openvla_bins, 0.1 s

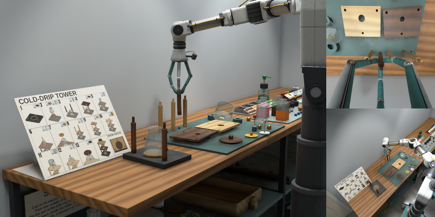R 77 -80 2152, 0 98 19, -91 8 -40, 14, tips 0 -11 198, 11 7 199, -13 7 199. Base. Camera 518, 0 -98 -19

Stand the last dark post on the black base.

128 112 120 128 128 128 0 128 128 128 128 128 128 128 128 128 128 128 128
